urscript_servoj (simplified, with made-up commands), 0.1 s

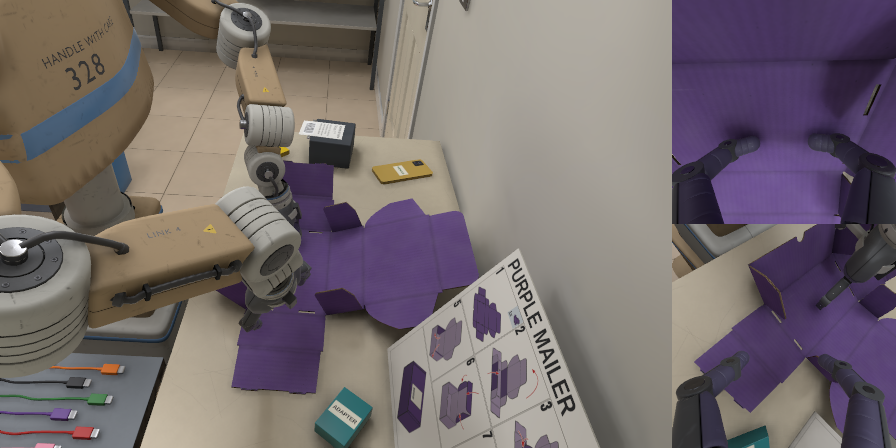R joints 72 47 -88 95 -59 6 85, 382 -212 110, 0 46 -89, 65 67 35, 80, tips 0 -49 146, 0 48 147. L joints 68 -14 -111 56 -60 -23 71, 393 -2 3, 26 -2 -97, 0 100 -2, 49, tips 0 33 130, 0 -33 131. Torso joints 585. Base. Camera 450 -689 702, 2 75 -66, 100 2 6
right: servoj([1.2490, 0.8233, -1.5433, 1.6601, -1.0320, 0.1002, 1.4922])
right: rq_move(93)
right: set_thumb([0.000, -0.049, 0.146])
right: set_index([0.000, 0.048, 0.147])
left: servoj([1.1928, -0.2509, -1.9376, 0.9848, -1.0438, -0.4098, 1.2406])
left: rq_move(156)
left: set_thumb([0.000, 0.033, 0.130])
left: set_index([0.000, -0.033, 0.131])
set_torso([0.585])
set_base([0.000, 0.000, 0.0000])

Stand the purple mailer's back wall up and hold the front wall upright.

right: servoj([1.1466, 0.8480, -1.5044, 1.4850, -0.9702, 0.3100, 1.5253])
right: rq_move(94)
left: servoj([1.1759, -0.2402, -1.9496, 0.9802, -1.0045, -0.4074, 1.2221])
left: rq_move(141)
left: set_thumb([0.000, 0.038, 0.136])
left: set_index([0.000, -0.034, 0.133])
set_base([0.000, 0.000, -0.0002])
